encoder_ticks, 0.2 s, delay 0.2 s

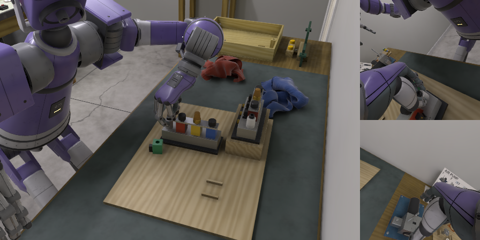R joints 35 93 38 117 94 -92 29, 416 -375 248, 0 0 -100, 100 0 0, 96, tips 15 -12 123, 21 106 124, 4 106 125, -13 107 122. L joints 104 61 -61 127 114 -76 -41, 361 120 75, 1 -1 -100, 26 97 0, 13, tips 16 -33 124, 24 -60 125, 5 -61 125, -10 -43 56. Torso joints 324. Base. Camera 790 -485 603, -44 68 -58, 84 55 0
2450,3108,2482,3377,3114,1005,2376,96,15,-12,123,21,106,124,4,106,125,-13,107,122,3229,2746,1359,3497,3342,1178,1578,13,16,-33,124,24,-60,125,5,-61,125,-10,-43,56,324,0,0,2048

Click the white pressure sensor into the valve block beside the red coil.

2450,3107,2481,3377,3114,1005,2375,96,15,-12,123,21,106,124,4,106,125,-13,107,122,3231,2745,1361,3495,3344,1175,1579,20,15,-29,125,24,-64,125,5,-64,126,-10,-43,56,324,0,0,2048
